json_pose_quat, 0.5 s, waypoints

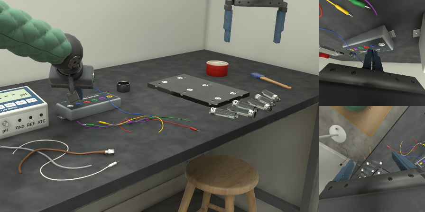R 630 121 271, 0 0 -100, 0 100 0, 110. L 801 554 65, 67 -6 -74, 9 100 0, 5. Camera -342 426 444, 94 -9 -34, -8 -100 4
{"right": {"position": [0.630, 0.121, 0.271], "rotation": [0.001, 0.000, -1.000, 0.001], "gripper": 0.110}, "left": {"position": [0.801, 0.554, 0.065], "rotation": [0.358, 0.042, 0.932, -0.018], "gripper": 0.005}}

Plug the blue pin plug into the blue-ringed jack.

{"right": {"position": [0.630, 0.122, 0.271]}, "left": {"position": [0.801, 0.555, 0.060], "gripper": 0.000}}
